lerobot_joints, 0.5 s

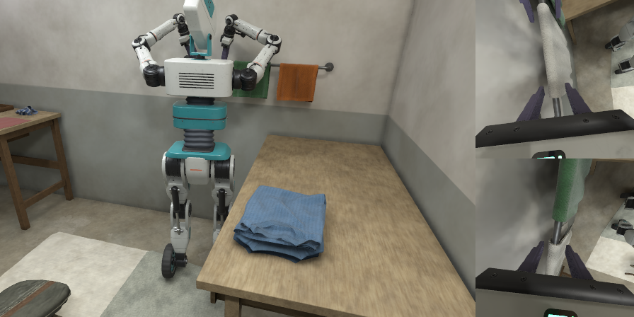R joints 126 29 -86 86 -72 91 -20, 501 -79 1277, 36 20 -91, -93 18 -33, 56. L joints 116 30 -76 74 -74 97 -52, 539 112 1278, 26 -31 -91, -93 17 -33, 55. Torso joints 404. Base. Camera -1510 -255 1432, 92 3 -38, 5 -100 3
{"right_j1.pos": 125.8, "right_j2.pos": 28.7, "right_j3.pos": -86.2, "right_j4.pos": 86.5, "right_j5.pos": -72.1, "right_j6.pos": 91.5, "right_j7.pos": -19.6, "right_grip.pos": 44, "left_j1.pos": 116.0, "left_j2.pos": 30.1, "left_j3.pos": -76.3, "left_j4.pos": 74.1, "left_j5.pos": -73.8, "left_j6.pos": 96.9, "left_j7.pos": -51.9, "left_grip.pos": 43, "t1.pos": 403.8, "forward.pos": 0.0, "left.pos": 0.0, "turn_left.pos": 0.0}

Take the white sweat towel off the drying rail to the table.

{"right_j1.pos": 125.6, "right_j2.pos": 28.8, "right_j3.pos": -86.3, "right_j4.pos": 86.8, "right_j5.pos": -72.2, "right_j6.pos": 91.3, "right_j7.pos": -19.5, "right_grip.pos": 41, "left_j1.pos": 115.8, "left_j2.pos": 30.3, "left_j3.pos": -76.3, "left_j4.pos": 74.5, "left_j5.pos": -73.9, "left_j6.pos": 96.6, "left_j7.pos": -51.8, "left_grip.pos": 40, "t1.pos": 403.8, "forward.pos": 0.0, "left.pos": 0.1, "turn_left.pos": 0.0}
